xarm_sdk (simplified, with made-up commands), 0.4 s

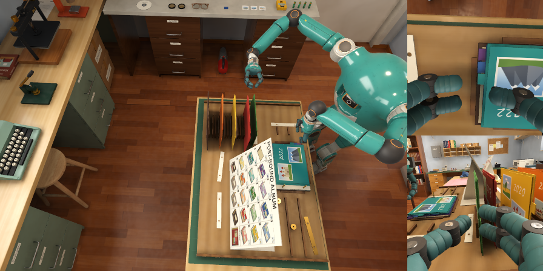R 592 -251 939, 40 92 0, 92 -40 -1, 8, tips 0 -13 145, 12 12 147, -12 12 147. L 488 93 896, -3 1 -100, 39 92 0, 25, tips 0 22 130, 12 -20 131, -12 -21 130. Base. Camera 1150 496 2002, -16 -45 -88, -94 34 0
right.set_servo_cartesian([592.3, -250.6, 939.5, -113.5, -89.4, -0.1])
right.set_gripper_position(52)
right.move_thumb(0.0, -12.9, 145.2)
right.move_index(11.5, 12.1, 147.0)
right.move_middle(-11.5, 11.9, 146.6)
left.set_servo_cartesian([487.7, 93.1, 896.4, -179.9, -1.7, 157.1])
left.set_gripper_position(171)
left.move_thumb(0.0, 22.1, 129.5)
left.move_index(11.5, -20.2, 130.6)
left.move_middle(-11.5, -20.6, 130.4)
base.move(0.0, 0.0, 0.0)

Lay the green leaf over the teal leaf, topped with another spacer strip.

right.set_servo_cartesian([592.2, -250.6, 939.6, -112.3, -89.4, -1.3])
right.set_gripper_position(56)
right.move_thumb(0.0, -13.0, 145.2)
right.move_index(11.5, 12.0, 147.0)
right.move_middle(-11.5, 11.7, 146.7)
left.set_servo_cartesian([459.2, 7.3, 868.4, -180.0, -1.1, 157.1])
left.set_gripper_position(169)
left.move_thumb(0.0, 21.8, 129.2)
left.move_index(11.5, -20.2, 130.2)
left.move_middle(-11.5, -20.7, 130.3)
base.move(-0.1, -0.2, 0.0)
